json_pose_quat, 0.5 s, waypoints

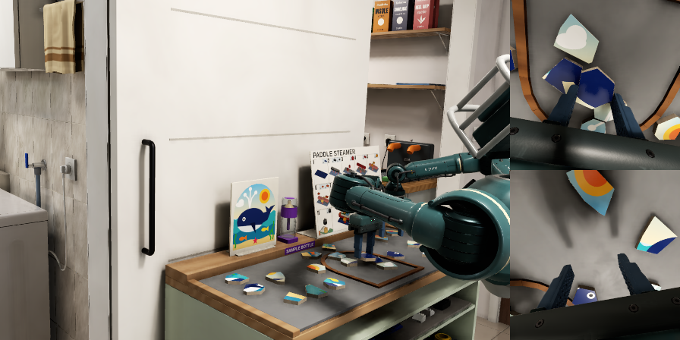R 506 -319 63, 1 -1 -100, -46 -89 0, 64. L 471 -97 49, 1 0 -100, 7 100 0, 48. Base. Camera -336 1215 520, 69 -71 -15, -71 -70 4
{"right": {"position": [0.506, -0.319, 0.063], "rotation": [0.002, 0.971, -0.238, 0.006], "gripper": 0.064}, "left": {"position": [0.471, -0.097, 0.049], "rotation": [0.003, 0.034, 0.999, 0.002], "gripper": 0.048}, "base": [0.000, 0.000, 0.000]}

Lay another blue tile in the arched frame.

{"left": {"position": [0.468, -0.097, 0.043], "gripper": 0.044}}
